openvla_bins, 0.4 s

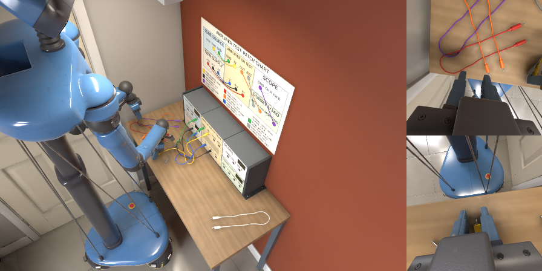R -297 118 1643, -32 77 54, -55 -62 56, 25. L -391 -121 1678, 12 61 78, 51 64 -58, 30. Base. Camera 1318, 0 -67 -74

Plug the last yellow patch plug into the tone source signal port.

136 124 132 128 128 128 68 128 128 128 128 128 128 82 128 128 128
